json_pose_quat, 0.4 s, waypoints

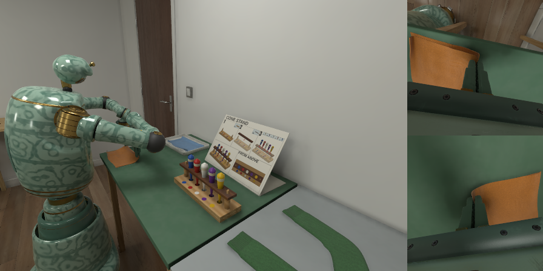R 383 -64 40, -2 1 -100, -100 1 2, 2. L 383 146 39, -2 0 -100, 100 -3 -2, 2. Base. Camera 49 -1123 520, 58 75 -32, 80 -61 2
{"right": {"position": [0.383, -0.064, 0.040], "rotation": [0.006, 0.702, -0.712, -0.010], "gripper": 0.002}, "left": {"position": [0.383, 0.146, 0.039], "rotation": [0.007, -0.717, -0.697, 0.008], "gripper": 0.002}, "base": [0.000, 0.000, 0.000]}

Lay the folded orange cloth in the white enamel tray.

{"right": {"position": [0.426, -0.069, 0.150], "rotation": [-0.005, 0.705, -0.709, -0.001], "gripper": 0.000}, "left": {"position": [0.427, 0.142, 0.149], "rotation": [0.000, -0.714, -0.700, -0.003], "gripper": 0.000}}
